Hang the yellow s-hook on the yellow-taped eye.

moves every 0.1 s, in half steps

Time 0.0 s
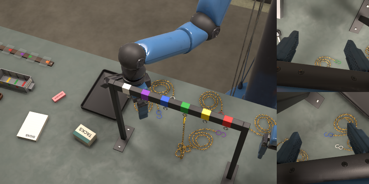C554 R481742414499600498464501593094e539708465 L582743362498600498406499533094e635703420

R500500500500500500460
R501496501493496507460
R504492507481492515460
R514482503470486524460 L501498501
R531468492463480534460
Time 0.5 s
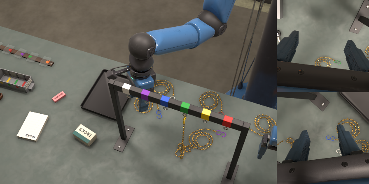C554 R483740414486597481456511589050e545712472 L581743361498600498406499533094e635703420

R548454475460478539469
R564444457461478541500
R571438447466478539500
R574440444473480535500
R574442441478484532500
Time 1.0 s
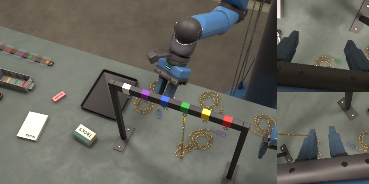C554 R501724402461577449434516574026e565715489 L582743362498600498406499533094e635703420

R574442441480486531500
R574442444481486530500
R576442446486486528500
R571446453490486527500
R561454462491488523500
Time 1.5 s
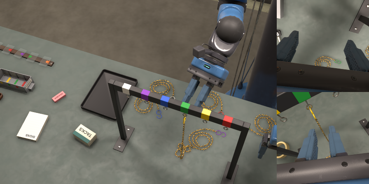C554 R521709388450557434423505563026e566715494 L582743362498600498406499533094e635703420

R546464472493492518500
R534472481494494514500
R521482490497496508500
hold
hold
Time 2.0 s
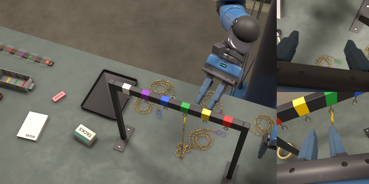C554 R528703384448550431420500560026e564715493 L582743362498600498406499533094e635703420

R497502500499498501500
R480512497494498506500
R462522493489500508500
R455526488486500511500
R459528484484500513500
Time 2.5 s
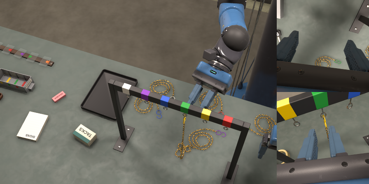C554 R520708382445540426420500560026e566714498 L582743362498600498406499533094e635703420

R470526481484500513500
R482522481487498510500
R492512489
R497504497497500503500
hold
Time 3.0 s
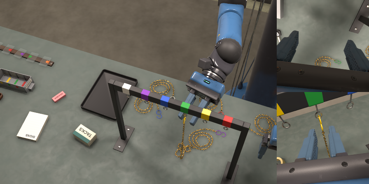C554 R516712379444531423419499559026e567714499 L582743362498600498406499533094e635703420

hold
hold
hold
R500498500500500500474
hold
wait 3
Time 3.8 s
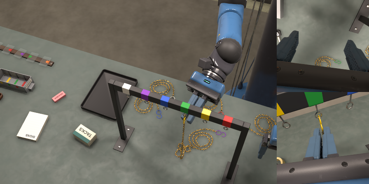C554 R516712379444531423419499559002e567714499 L582743362498600498406499533094e635703420

hold
hold
hold
hold
hold
R501498501507502493500
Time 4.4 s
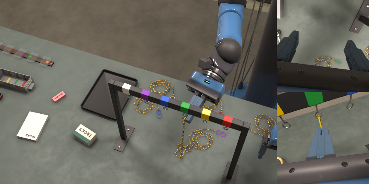C554 R516712379444532424420500559001e567714499 L582743362498600498406499533094e635703420

R501496501516502487500
R503494503523500480500
R504494504529500478500
R506494506531500478500
R504494507531500478500
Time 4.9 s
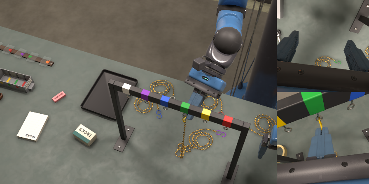C554 R517711380452559435420500560001e564715488 L582743362498600498406499533094e635703420

R503492506530500476500
R504492504530500476500
R503494503530500479500
R501494501526500483500
R501492501519500487500
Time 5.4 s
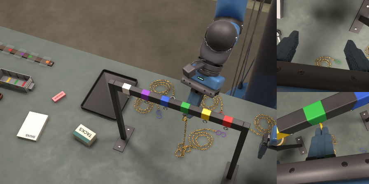C554 R518709381465581453420500560001e558713468 L582743362498600498406499533094e635703420

R499494501511500492500
R499496499
R497496497501500499500
R497496497
R497500497
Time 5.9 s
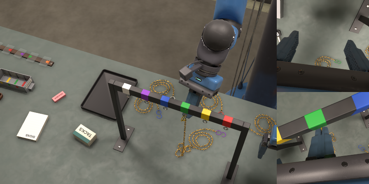C554 R517708380468584456420500559001e556711463 L582743362498600498406499533094e635703420

R499504496
R499506496
R501512496493500504500
R506518494486498511500
R520516492477496517500
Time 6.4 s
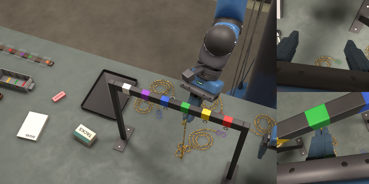C554 R518711378464579450419500559001e557712467 L582743361498600498406499533094e635703420

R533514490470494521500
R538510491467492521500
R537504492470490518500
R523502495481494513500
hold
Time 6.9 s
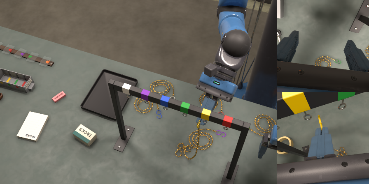C554 R526713376457559432416500554001e564715486 L582742362498600498406499533094e635703420

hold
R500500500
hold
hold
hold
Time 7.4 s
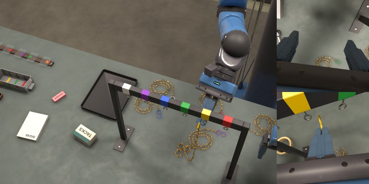C554 R526713376457559432416500554001e564715487 L582743362498600498406499533094e635703420

hold
hold
hold
hold
hold
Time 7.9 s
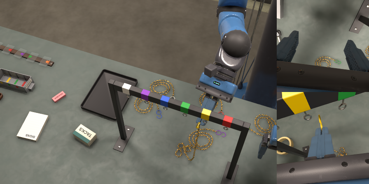C554 R526713376457559432416500554001e564715487 L582743362498600498406499533094e635703420

hold
hold
R500500500
hold
hold
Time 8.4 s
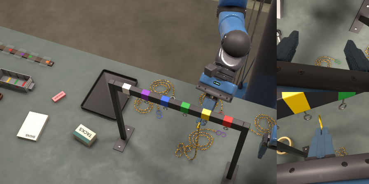C554 R526713376457559432416500554001e564715487 L582743362498600498406499533094e635703420

hold
hold
hold
R501498499503500497500
R501496496509498494500
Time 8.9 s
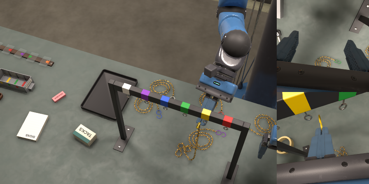C554 R526713376458561433416500554001e564715486 L582742362498600498406499533094e635703420

R503492494516498490500
R504490493517498489500
R503492494516498490500
R501494496513500493500
R506492494507498496500
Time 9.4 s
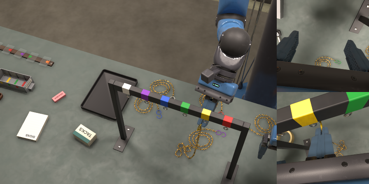C554 R527711374464572441415500552001e561714475 L582743361498600498406499533094e635703420

R513492493
R511494494500498500500
R507494499
R503494500
R501492501
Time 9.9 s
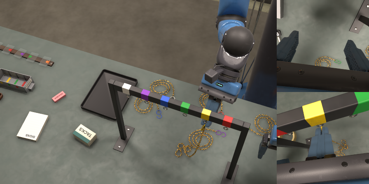C554 R529710374465573441414500551001e561714472 L582743362498600498406499533094e635703420

R500492503
R501494504
R503498506
R504500504
R504500504
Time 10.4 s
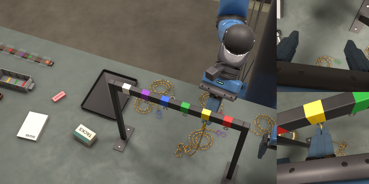C554 R529709375465572441414500551001e561714473 L582743362498600498406499533094e635703420

R503500506
R503502506499500501500
R503504506493500504500
R501506501486500508500
R499506499477500514500
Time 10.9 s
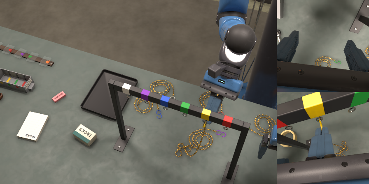C554 R530710375461566435414500551001e562714478 L582743362498600498406499533094e635703420

R499506499472500517500
R497506497467500518500
R497506494467500518500
R497506494470500518500
R499504496481498513500
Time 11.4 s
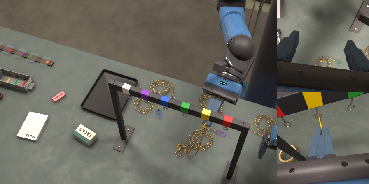C554 R529712374453539421414500551001e565715495 L582742362498600498406499533094e635703420

hold
hold
hold
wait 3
R500502500500500500540
R500502500500500500540
